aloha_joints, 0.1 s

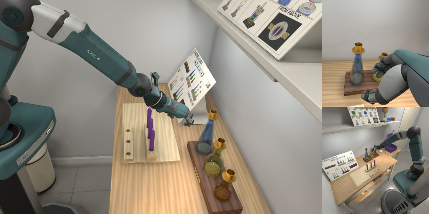R joints -19 23 110 1 43, 627 228 248, 13 48 -87, 97 -25 1, 45, tips 15 17 124, 21 77 125, 4 77 125. Torso joints 671. Base. Camera 634 -458 793, -10 80 -59, 98 17 7
[-0.326, 0.397, 1.919, 0.017, 0.752, 0.47, 0.015, 0.017, 0.124, 0.021, 0.077, 0.125, 0.004, 0.077, 0.125, 0.671, 0.000, 0.000, 0.000]

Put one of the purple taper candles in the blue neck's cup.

[-0.313, 0.355, 2.128, -0.220, 0.893, 0.47, 0.016, 0.016, 0.124, 0.021, 0.076, 0.125, 0.004, 0.077, 0.125, 0.671, 0.000, 0.000, 0.000]
